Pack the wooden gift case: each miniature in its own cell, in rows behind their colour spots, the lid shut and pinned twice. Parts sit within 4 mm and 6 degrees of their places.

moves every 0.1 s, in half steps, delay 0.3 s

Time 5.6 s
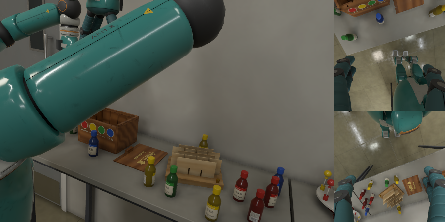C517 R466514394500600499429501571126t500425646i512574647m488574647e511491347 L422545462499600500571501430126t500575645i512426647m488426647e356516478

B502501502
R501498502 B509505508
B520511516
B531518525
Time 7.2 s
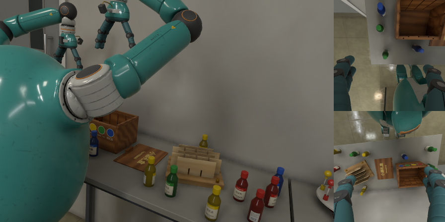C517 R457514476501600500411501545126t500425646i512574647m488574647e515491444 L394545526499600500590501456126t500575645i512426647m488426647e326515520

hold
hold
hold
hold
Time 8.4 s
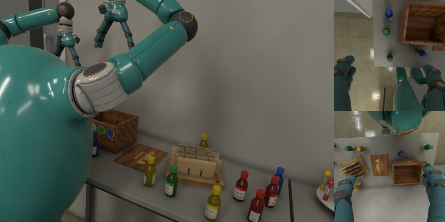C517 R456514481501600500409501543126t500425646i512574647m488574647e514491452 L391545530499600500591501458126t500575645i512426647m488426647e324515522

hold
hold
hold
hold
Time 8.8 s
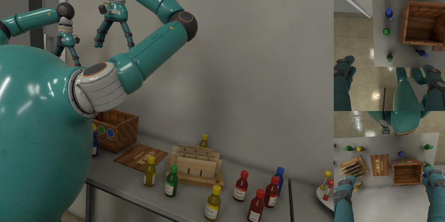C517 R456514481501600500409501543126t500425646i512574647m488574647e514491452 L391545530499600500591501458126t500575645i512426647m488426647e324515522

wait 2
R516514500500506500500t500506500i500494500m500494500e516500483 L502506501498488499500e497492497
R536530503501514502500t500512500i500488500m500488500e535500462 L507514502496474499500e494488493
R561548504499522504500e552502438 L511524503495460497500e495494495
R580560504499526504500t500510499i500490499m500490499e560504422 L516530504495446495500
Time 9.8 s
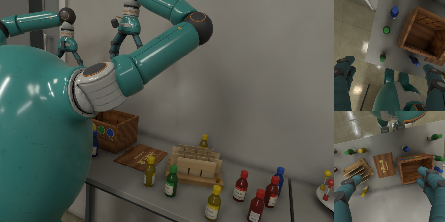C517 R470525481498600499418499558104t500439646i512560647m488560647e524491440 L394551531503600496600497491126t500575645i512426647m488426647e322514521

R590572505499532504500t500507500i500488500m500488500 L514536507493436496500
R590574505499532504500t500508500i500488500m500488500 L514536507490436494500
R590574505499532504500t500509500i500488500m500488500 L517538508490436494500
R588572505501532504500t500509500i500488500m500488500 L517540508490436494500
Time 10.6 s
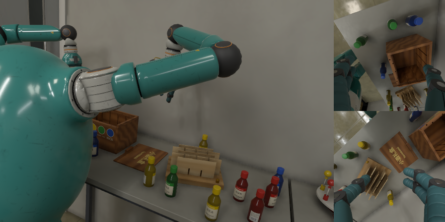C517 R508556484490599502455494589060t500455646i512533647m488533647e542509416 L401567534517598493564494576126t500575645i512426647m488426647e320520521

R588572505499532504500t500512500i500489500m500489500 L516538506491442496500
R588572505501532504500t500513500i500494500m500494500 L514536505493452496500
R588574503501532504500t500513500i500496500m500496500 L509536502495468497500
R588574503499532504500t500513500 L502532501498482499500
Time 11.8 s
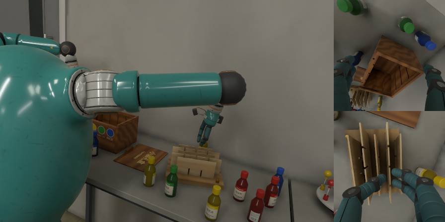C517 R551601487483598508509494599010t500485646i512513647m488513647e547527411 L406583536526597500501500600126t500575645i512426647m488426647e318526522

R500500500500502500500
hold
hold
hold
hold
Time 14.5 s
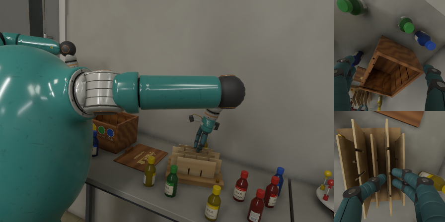C517 R549609487483598509509493599010t500486646i512513647m488513647e547531412 L406583536526597500501500600126t500575645i512426647m488426647e318525522

hold
Rt500505500i500495500m500495500
Ri500494500m500494500
Rt500506500
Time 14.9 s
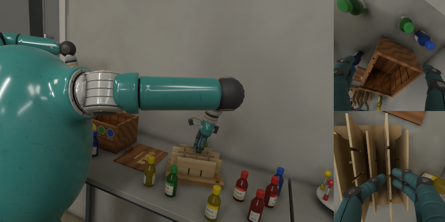C517 R549612487483598509509493599010t500486646i512513647m488513647e547532412 L406583536526597500501500600126t500575645i512426647m488426647e318525522

Rt500506500i500494500m500494500
Rt500504498i500497498m500497498
Rt500510495i500492496m500492496
Rt500516491i500487493m500488493
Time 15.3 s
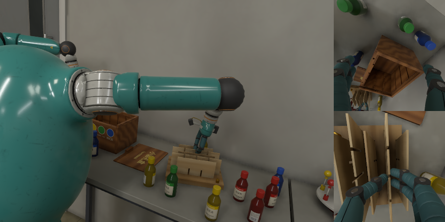C517 R549612487483598509509493599002t500490646i512509647m488509647e547532412 L406583536526597500501500600126t500575645i512426647m488426647e318525522

Rt500517491m500487494
R500496500i500486494m500487494
R500482500
R500464500
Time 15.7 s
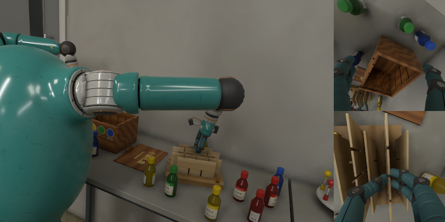C517 R549612487483598509509493599000t500492645i512508647m488507646e547532412 L406583536526597500501500600126t500575645i512426647m488426647e318526522

R500448500
R500434500
R495414503
R484402509498502501500e493462498
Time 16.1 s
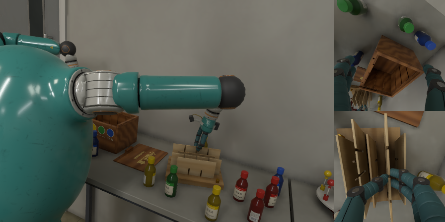C517 R549605487483598509509492599000t500492645i512507647m488507646e547529411 L406583536526597500501500600126t500575645i512426647m488426647e318525522

R460406521498504501500e492464508
R438420531498506501500e491470521
R418448541498508499500e491480537
R405466548499508498500
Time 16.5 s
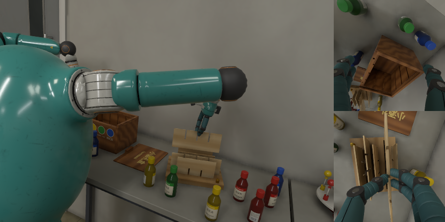C517 R547588488484598509510493599000t500492645i512507647m488507646e547524410 L406583536526597500501500600126t500575645i512426647m488426647e318525522

R402480551499510498500
R400482552499510498500
R399482550499510498500
R399484550499510498500e474486571
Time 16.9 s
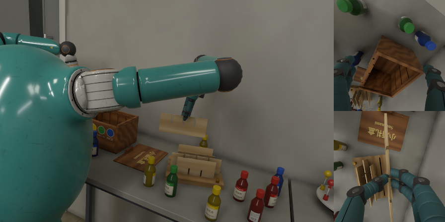C517 R526577499486599509517494598000t500492645i512507647m488507646e544519420 L406583536526597500501500600126t500575645i512426647m488426647e318525522

R399486550500510500500e468484573
R400486552500510500500
R400484552499510498500
R399484550498508499500
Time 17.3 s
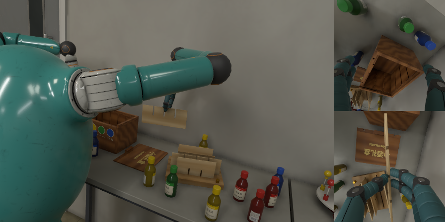C517 R508574508488599509523494597000t500492645i512507647m488507646e540517431 L406583536526597500501500600126t500575645i512426647m488426647e318525522

R399484550499508498500
R401484549499510498500e435482573
R399484550499510498500e427480569
R399484550499510498500
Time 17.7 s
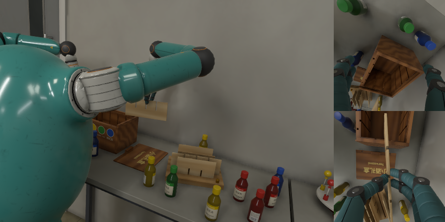C517 R486571519490599508529495595000t500492645i512507647m488507646e531515448 L406583536526597500501500600126t500575645i512426647m488426647e318525522

R401484549499510498500
R403488547499510498500
R416504541499508498500
R432522533502506499500
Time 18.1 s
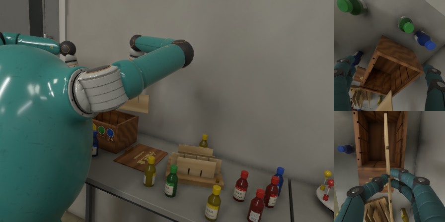C517 R465567530493599508536495593000t500492645i512507647m488507646e515512463 L406583536526597500501500600126t500575645i512426647m488426647e318525522

R461534519e464510522
R486536508
R501522502500500500500
hold
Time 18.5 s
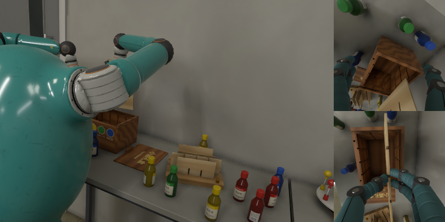C517 R448571538494599508541495591000t500492645i512507647m488507646e497513475 L406583536526597500501500600126t500575645i512426647m488426647e318525522

R500500500
hold
hold
R495508497504502499500
R489516497508502498500
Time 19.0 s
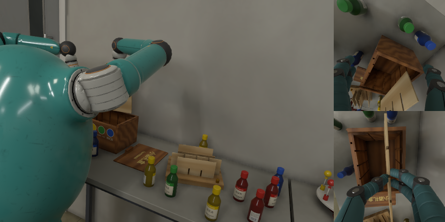C517 R448574538494599508541495591000t500492645i512507647m488507646e497514475 L406583536526597500501500600126t500575645i512426647m488426647e318525522

R491522498
R496522499
R500520500
R500514500
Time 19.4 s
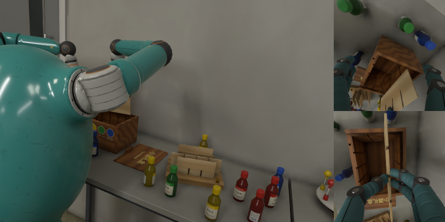C517 R446576538495599512542492590000t500492645i512507647m488507646e498515475 L406583536526597500501500600126t500575645i512426647m488426647e318525522

R500512500501500502500
R502510499503500503500
R504510499503500505500
R505510497504500507500
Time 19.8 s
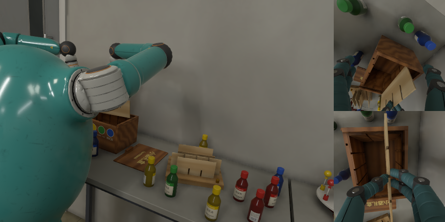C517 R446580538495599512542491590000t500492645i512507647m488507646e498517475 L406583536526597500501500600126t500575645i512426647m488426647e318525522

R507512496505500509500
R508512498505500509500
R504508499
hold
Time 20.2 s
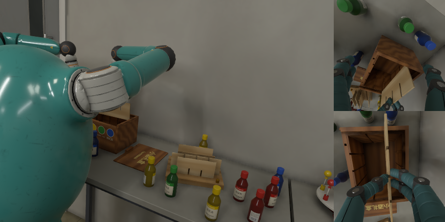C517 R447582537491599514543491590000t500492645i512507647m488507646e501518474 L406583536526597500501500600126t500575645i512426647m488426647e318525522

R500500500
hold
R500504500
R500518500
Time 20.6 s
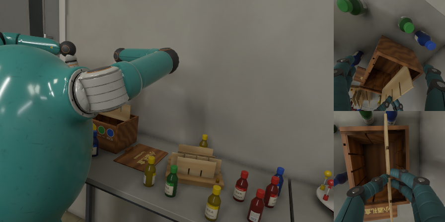C517 R447583537488598516543491590000t500492645i512507647m488507646e504520473 L406583536526597500501500600126t500575645i512426647m488426647e318525522

R500536500
R500550500
R500558500
R499562498502498501500e503526503
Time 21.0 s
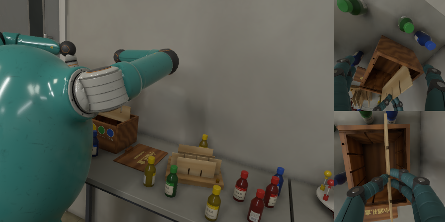C517 R448586537488598516543491590000t500492645i512507647m488507646e504521473 L406583536526597500501500600126t500575645i512426647m488426647e318525522

R499562498504498499500
R500558500509500495500
R500550500513500494500
R499540498513500494500
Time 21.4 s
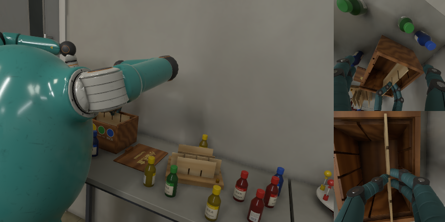C517 R448598537487598516542491590000t500492645i512507647m488507646e505527474 L406583536526597500501500600126t500575645i512426647m488426647e318525522

R499532498
R500524500504500499500
R501518502i500485493m500488495
R500510500
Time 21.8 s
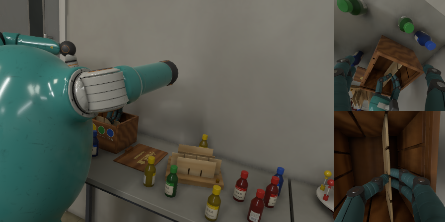C517 R447609537491597524542482589000t500492645i512507647m488507646e505531474 L406583536526597500501500600126t500575645i512426647m488426647e318525522

R500504500
hold
hold
Rt500508497i500492497m500494498
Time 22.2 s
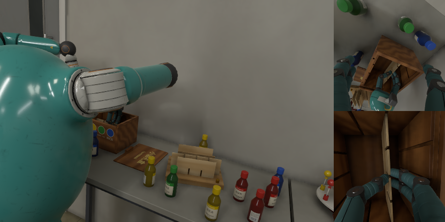C517 R447612537491596525542481589000t500492645i512508647m488507646e505533475 L406583536526597500501500600126t500575645i512426647m488426647e318525522

Rt500499500i500499500m500499500
Rt500498500i500501500m500501500
Rt500497500i500503500m500503500
Rt500497500i500504500m500504500
hold
Ri500503500m500503500
Rt500499500
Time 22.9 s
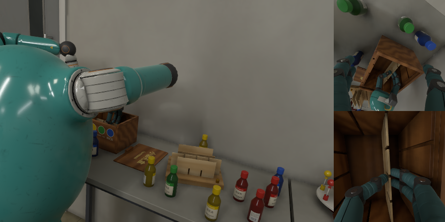C517 R448612537491596525542481589004t500488645i512510647m488510647e505534475 L406583536526597500501500600126t500575645i512426647m488426647e318525522

hold
Rt500499500i500500499
R500490500
R500470500
R505446497
R512422493e515450486
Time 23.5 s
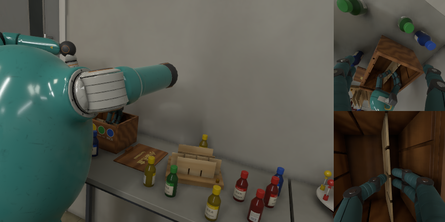C517 R447611537491596525542481589009t500486646i512513647m488513647e505533475 L406583536526597500501500600126t500575645i512426647m488426647e318525522

R530416482498496501500e530444473
R553428465498494501500
R574454453496492501500
R585474446496492501500
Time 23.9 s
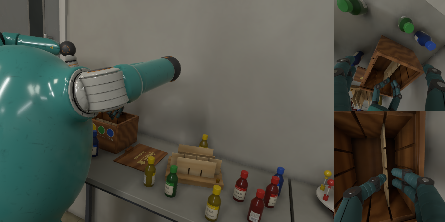C517 R449598536491596525542481589009t500486646i512513646m488513647e507527473 L406583536526597500501500600126t500575645i512426647m488426647e318525522

R590492443496492499500
R590500443496492499500e566494429
R590500443496490501500e560494424
R592500442496490501500e555496421
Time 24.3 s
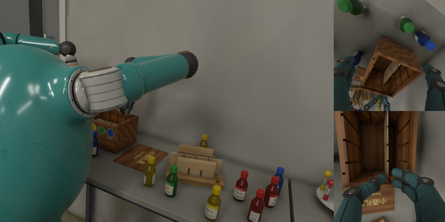C517 R465590525489597523537483591009t500486646i512513646m488513647e520520462 L406583536526597500501500600126t500575645i512426647m488426647e318525522

R592502442496492499500e549498419
R590502443496492499500e542500418
R590498443496490501500e536498418
R590502443496490501500
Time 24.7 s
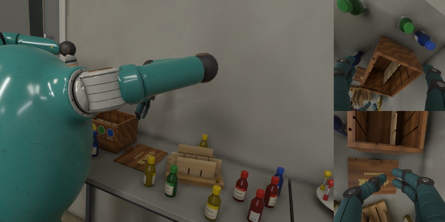C517 R487590511487597519530485594009t500486646i512513646m488513647e537519441 L406583536526597500501500600126t500575645i512426647m488426647e318525522

R590502443496492499500
R592500442496492499500
R592500442496492499500
R590500443496490501500
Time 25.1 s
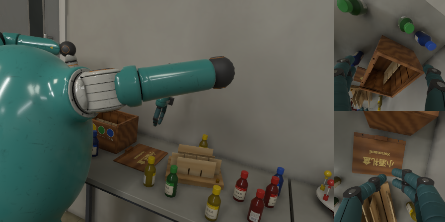C517 R504590500486598516524487596009t500486646i512513646m488513647e542519427 L406583536526597500501500600126t500575645i512426647m488426647e318525522

R590500443496490501500
R590500441496492499500e500490440
R590506441496492499500
R588514443496490499500
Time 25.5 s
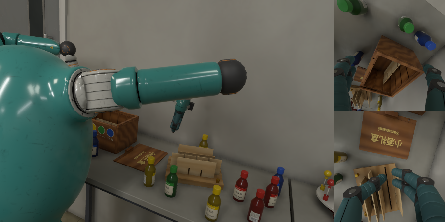C517 R523590488484598513518490598009t500486646i512513646m488513647e546520410 L406583536526597500501500600126t500575645i512426647m488426647e318525522

R576536451496492501500
R555560467498494501500
R532566481
R512552493
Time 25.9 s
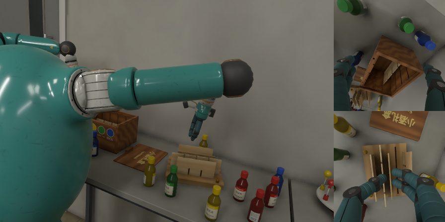C517 R543593475483598509511493599009t500486646i512513646m488513647e546519397 L406583536526597500501500600126t500575645i512426647m488426647e318525522

R501532498
hold
R500504500
hold
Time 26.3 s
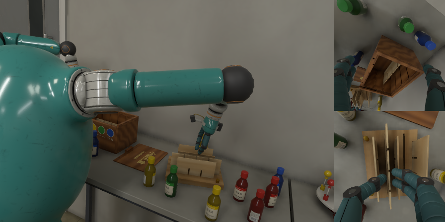C517 R548605472483598509510493599009t500486646i512513646m488513647e546523398 L406583536526597500501500600126t500575645i512426647m488426647e318525522

hold
R498510501
R499520502
R501524502
R502522499499500498500
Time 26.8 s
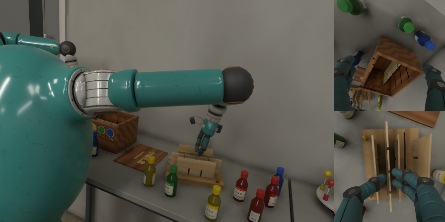C517 R548606472483598509510493599009t500486646i512513646m488513647e547523398 L406583536526597500501500600126t500575645i512426647m488426647e318525522

R500520500
R498516501
R500510500
hold
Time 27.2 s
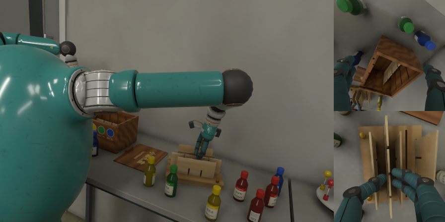C517 R548611472484598508509493599009t500486646i512513646m488513647e547525399 L406583536526597500501500600126t500575645i512426647m488426647e318525522

hold
Rt500504500i500496500m500495500
Rt500505500m500494500
Rt500505500i500496500
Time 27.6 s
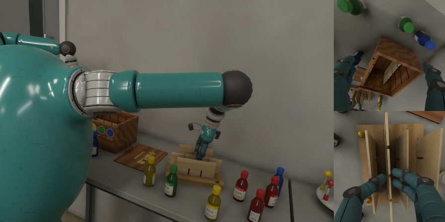C517 R548612472484598508509493599009t500486646i512513646m488513647e547525400 L406583536526597500501500600126t500575645i512426647m488426647e318525522

Rt500505500i500495500m500494500
Rt500501500i500495500m500499499
Rt500504498i500498499m500496498
Rt500510495i500494497m500492496
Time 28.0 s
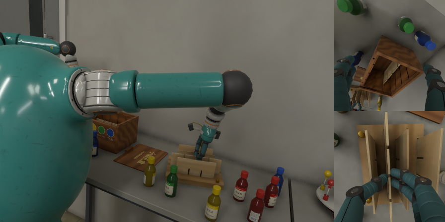C517 R548612472484598508509493599002t500490646i512509647m488508647e547525400 L406583536526597500501500600126t500575645i512426647m488426647e318525522

Rt500517491i500490494m500487494
R500498500t500518491i500488494m500486494
R500484500
R500466500t500516492
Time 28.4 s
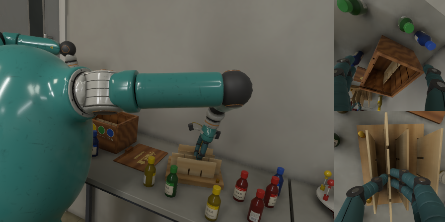C517 R548612472484598508509493599000t500491646i512508646m488507647e547525400 L406583536526597500501500600126t500575645i512426647m488426647e318525522

R500450500
R498438501e495476489
R495420503e493468488
R486404508
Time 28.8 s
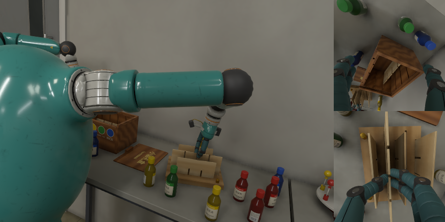C517 R548607472484598508509493599000t500492645i512508646m488507647e547524399 L406583536526597500501500600126t500575645i512426647m488426647e318525522

R467404517500504500500
R445420527498506501500
R425442539498506501500
R411464547499508498500
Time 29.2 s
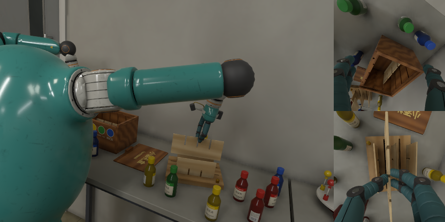C517 R544587474484598509510493599000t500492645i512508646m488507647e545517396 L406583536526597500501500600126t500575645i512426647m488426647e318525522

R405478548499508498500
R403484549499508498500
R402486551499510498500e491486569
R401486549500510500500
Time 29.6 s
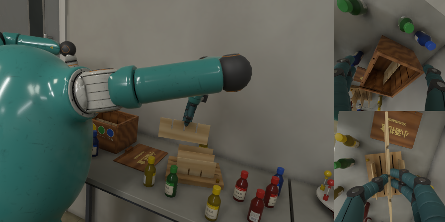C517 R529578482486599509515493599000t500492645i512508646m488507647e545516401 L406583536526597500501500600126t500575645i512426647m488426647e318525522

R403486549500508500500
R403486549499508498500
R403486549499510498500
R403486549500510500500e463484585
